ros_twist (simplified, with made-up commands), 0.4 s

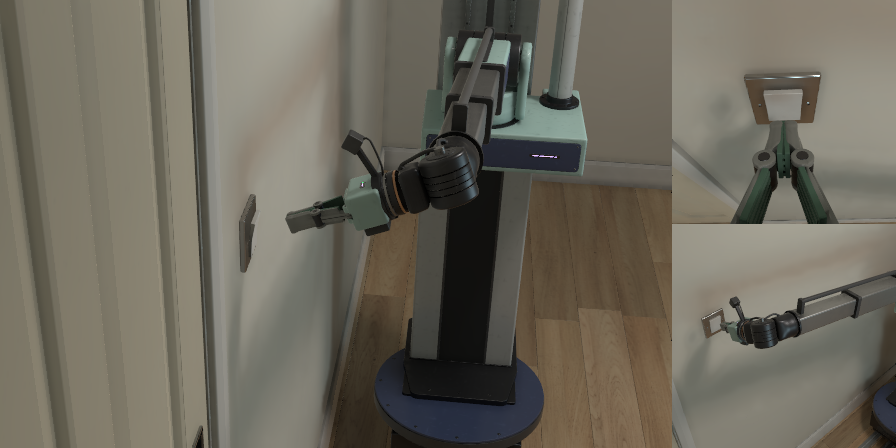R 953 -275 1219, 0 -93 -37, -100 0 0, 0. Camera 2352 -62 1991, -87 -10 -48, -12 99 2

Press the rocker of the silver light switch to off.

twist: {linear: {x: 0.000, y: -0.078, z: -0.019}, angular: {x: 0.00, y: 0.00, z: 0.00}}
gripper: {position: 0.000}
